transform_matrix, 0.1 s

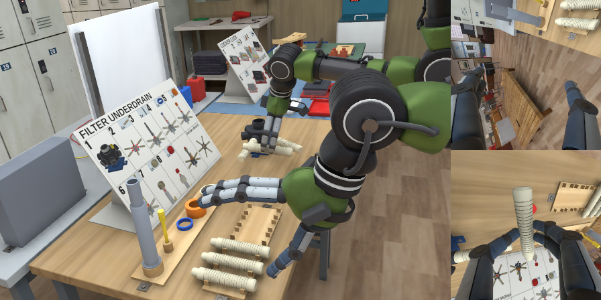R 389 -299 115, 22 33 -92, -5 94 33, 18, tips 0 -17 145, 12 18 147, -12 18 146. L 355 224 246, 83 1 -56, -56 0 -83, 126, tips 0 75 145, 12 -74 147, -12 -74 147. Base. Camera 257 630 590, 24 -86 -45, -97 -22 -10
right matrix: -0.975 -0.052 0.217 0.389 0.025 0.942 0.334 -0.299 -0.222 0.331 -0.917 0.115; gripper: 0.018; thumb: 0.000 -0.017 0.145; index: 0.012 0.018 0.147; middle: -0.012 0.018 0.146
left matrix: 0.005 -0.559 0.829 0.355 -1.000 -0.001 0.005 0.224 -0.002 -0.829 -0.559 0.246; gripper: 0.126; thumb: 0.000 0.075 0.145; index: 0.012 -0.074 0.147; middle: -0.012 -0.074 0.147
base: 0.000 0.000 0.000

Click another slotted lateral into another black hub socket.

right matrix: -0.956 -0.101 0.276 0.368 -0.035 0.972 0.232 -0.387 -0.292 0.212 -0.933 0.139; gripper: 0.004; thumb: 0.000 0.005 0.134; index: 0.012 -0.002 0.139; middle: -0.012 0.000 0.138
left matrix: 0.005 -0.559 0.829 0.355 -1.000 -0.001 0.006 0.224 -0.003 -0.829 -0.559 0.246
